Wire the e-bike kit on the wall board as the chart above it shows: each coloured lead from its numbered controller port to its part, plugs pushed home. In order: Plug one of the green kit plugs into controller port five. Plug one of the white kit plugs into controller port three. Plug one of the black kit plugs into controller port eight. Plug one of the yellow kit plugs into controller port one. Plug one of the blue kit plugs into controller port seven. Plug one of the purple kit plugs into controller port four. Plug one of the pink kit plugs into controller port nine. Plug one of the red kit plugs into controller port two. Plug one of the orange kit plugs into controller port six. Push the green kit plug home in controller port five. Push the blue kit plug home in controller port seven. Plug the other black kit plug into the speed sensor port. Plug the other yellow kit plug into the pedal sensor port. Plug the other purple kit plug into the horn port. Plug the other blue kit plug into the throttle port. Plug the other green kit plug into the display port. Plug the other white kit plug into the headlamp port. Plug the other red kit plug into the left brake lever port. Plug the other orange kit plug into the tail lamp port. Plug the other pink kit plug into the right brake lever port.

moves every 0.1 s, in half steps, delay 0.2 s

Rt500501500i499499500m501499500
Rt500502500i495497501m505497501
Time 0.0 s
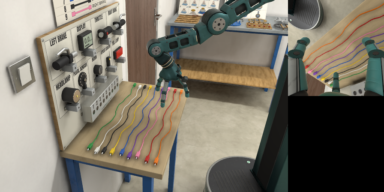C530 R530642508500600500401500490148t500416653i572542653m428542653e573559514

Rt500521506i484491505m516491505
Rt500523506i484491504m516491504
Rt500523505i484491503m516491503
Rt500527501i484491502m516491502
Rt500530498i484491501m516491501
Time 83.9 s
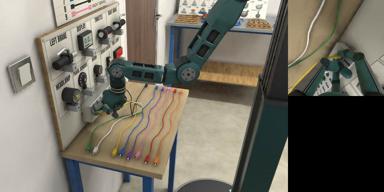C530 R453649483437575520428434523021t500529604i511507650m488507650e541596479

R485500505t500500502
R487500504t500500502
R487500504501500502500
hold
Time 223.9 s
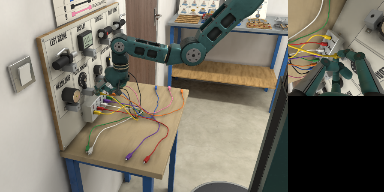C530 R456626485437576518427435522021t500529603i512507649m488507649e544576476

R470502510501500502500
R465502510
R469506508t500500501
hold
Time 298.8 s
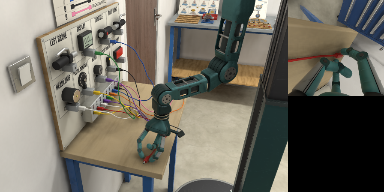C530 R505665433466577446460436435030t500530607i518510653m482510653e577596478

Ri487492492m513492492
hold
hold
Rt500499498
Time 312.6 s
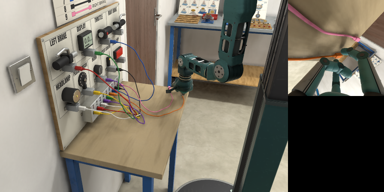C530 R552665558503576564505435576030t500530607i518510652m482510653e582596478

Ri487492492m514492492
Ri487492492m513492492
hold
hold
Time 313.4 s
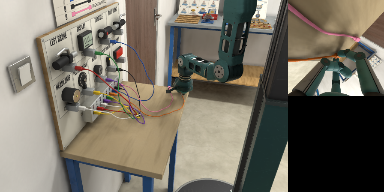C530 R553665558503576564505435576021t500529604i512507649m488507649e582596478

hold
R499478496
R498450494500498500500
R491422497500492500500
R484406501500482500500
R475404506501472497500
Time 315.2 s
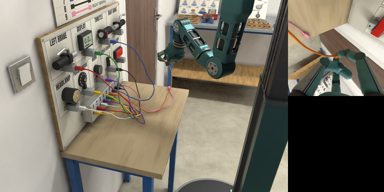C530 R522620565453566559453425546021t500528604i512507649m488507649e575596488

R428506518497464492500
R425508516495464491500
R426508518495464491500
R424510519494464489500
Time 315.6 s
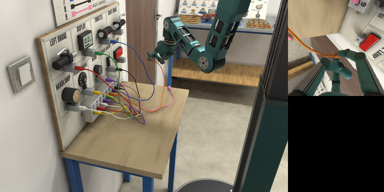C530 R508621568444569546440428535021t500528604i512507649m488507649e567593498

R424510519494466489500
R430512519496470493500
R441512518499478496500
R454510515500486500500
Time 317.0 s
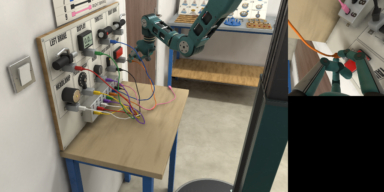C530 R485625574438575525427434517021t500528604i512507649m488507649e550583514

R487500504
R483500506
R478500505
R473502507
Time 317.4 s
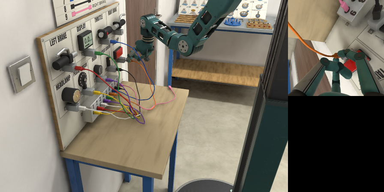C530 R483625575438574526427434516020t500528604i512507648m488507649e549582514

R470504510t500500499
R466504511
R470504510
Rt500500501
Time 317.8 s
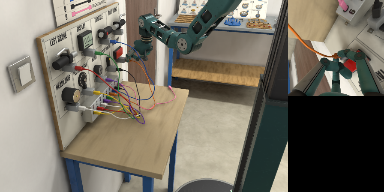C530 R481625575438574526427434517020t500528603i512507648m489507648e547581516

R481502506
R491500503t500501502
hold
hold
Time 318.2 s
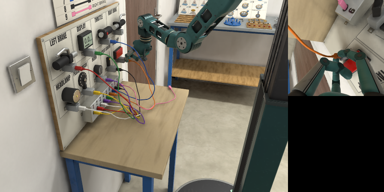C530 R481625575438574526427434517020t500529604i512507648m489506648e547581515

hold
hold
Rt500499498i506504499m494504499
hold
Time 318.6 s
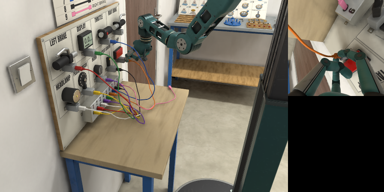C530 R481625575438574526427434517021t500529605i512507648m489507648e548581515

Rt500499500
Rt500500501i507504499m493504499
R504500499i505503503m494504503
Rt500501501i505503504m493504504
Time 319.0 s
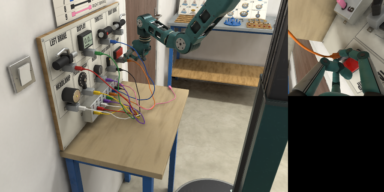C530 R479626576438574526427433516028t500529604i517510647m483510647e547581516

Rt500501502i501501503m498501503
Ri499500503m501500502
Rm502499502
Ri498499502m502499502
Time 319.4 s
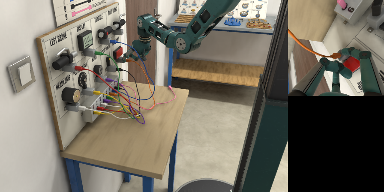C530 R480625575438574526427433516038t500530606i522513650m477513650e547581516

hold
hold
R515482493
R534468487
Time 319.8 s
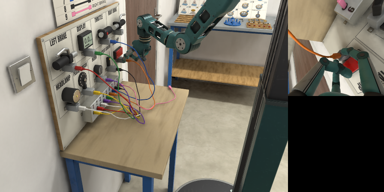C530 R480626575438574526427433516035t500530606i521512652m479512652e547581516

R563468481501506502500
R585478478501512504500
R598496478502520506500
R601510481503528508500
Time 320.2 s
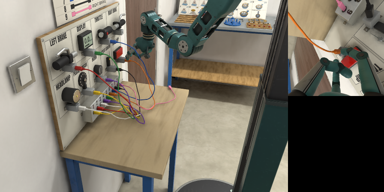C530 R489620573438574528428433518035t500530606i520512652m480512652e555586511

R590522487499532504500
R580528492498536501500
R570530496496538499500
R565530497494538500500
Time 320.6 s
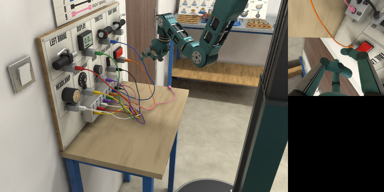C530 R508622569442571540436430531034t500530606i520512652m480512652e567592500

R561530499494536500500
R559532499493536498500
R557536500493536498500
R552540499494536500500
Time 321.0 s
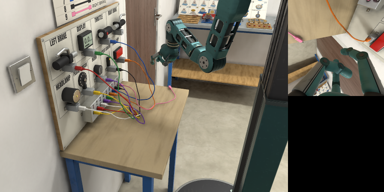C530 R522629569455573551446432550035t500530606i520512652m480512652e572594494

R548546499494536500500
R544550500496538501500
R539558502496538501500
R532564500498536501500
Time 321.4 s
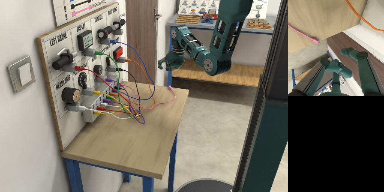C530 R533637569469576558461435565034t500530606i520512652m480512652e575595490

R519562500498530501500
R511556501498524501500
R504546501498518501500
R501534502498514501500
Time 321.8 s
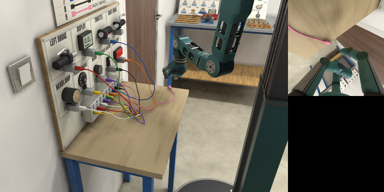C530 R539650569483576562478435573035t500530606i520512652m480512652e576596488

R500518500
R500506500
hold
hold
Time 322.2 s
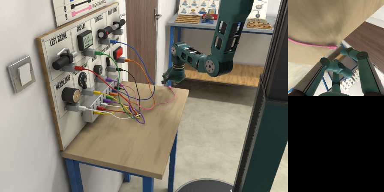C530 R539656570488577563485436575034t500530606i520512652m480512652e576595489

R496510501500496500500
R495524504503492501500
R496534501503492501500
R500534500500496500500
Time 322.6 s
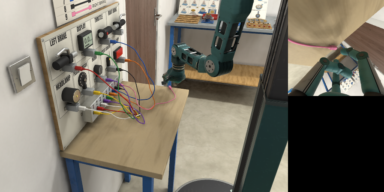C530 R539658570486576563483436574034t500530606i520512652m480512652e575595489

R500528500
R500520500
R499512498
R499506498
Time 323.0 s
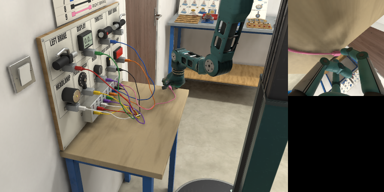C530 R539664570484576563482435574034t500530606i520512652m480512652e575595490

R500502500
hold
hold
hold
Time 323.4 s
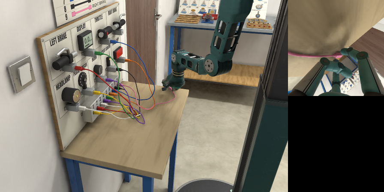C530 R539665570484576563481436574034t500530606i520512652m480512652e575595490

Ri491495499m509495499
Ri486492493m514492493
Ri486492493m514492493
Ri487492492m513492492
Ri487492492m513492492
hold
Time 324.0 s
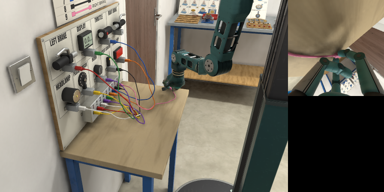C530 R539665570484576563481436574022t500530606i512507650m487507649e575595490

hold
hold
Rt500499498
Rt500499497
hold
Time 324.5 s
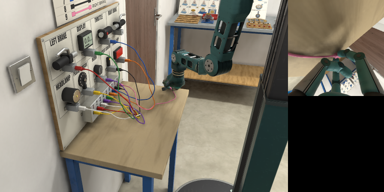C530 R539665570484576563481436574021t500529604i512507649m488507649e575595490

hold
R501476497
R502450493502498499500
R500420494505494496500
R496404495508488491500
R494396500513482487500
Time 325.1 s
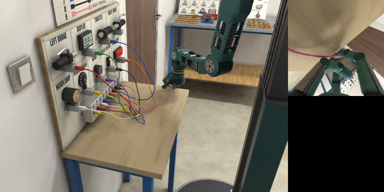C530 R539659569484576563480435574021t500529603i512507649m488507649e576596488

R492396501518476484500
R491400503519472481500
R486402503520472483500
R482410502522474484500
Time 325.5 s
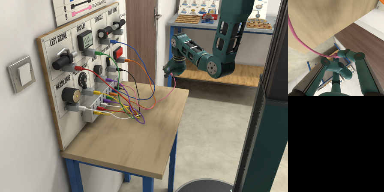C530 R538637569482571568464431563021t500529603i512507649m488507649e576596486

R478418499525474485500
R472428499525474487500
R468430498525474487500
R459434497525474487500
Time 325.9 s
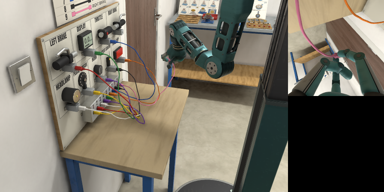C530 R533617569474561575444427541021t500529603i512507649m488507649e576596486

R454438496523474486500
R448442494522474484500
R443442494522474484500
R436444492521474482500
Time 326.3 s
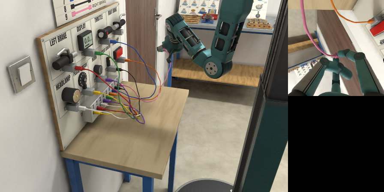C530 R525605569467553578433428520021t500529603i512507649m488507649e572595488

R432444491521474480500
R428446492518474479500
R424448494518476477500
R415454497513476477500
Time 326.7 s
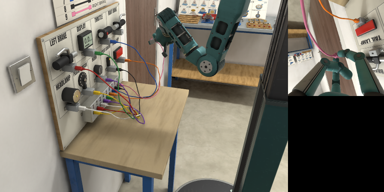C530 R511594567459546579422437497021t500529603i512507649m488507649e564594491

R410462501511478475500
R418482508508482480500
R433502514506488487500
R449510513504492492500
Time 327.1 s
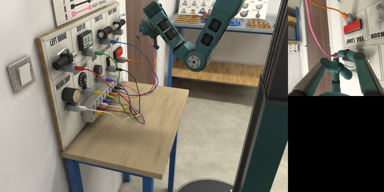C530 R492585567454547575415453477021t500529603i512507649m488507649e550589495

R465506510
R483502506
hold
hold
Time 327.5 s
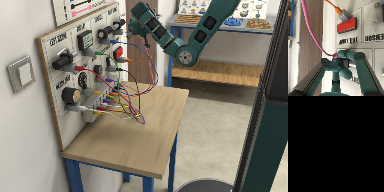C530 R484586569453547575414457473021t500529603i512507649m488507649e546587497

hold
hold
R496498501499498498500
R491498503499498496500
R489498504
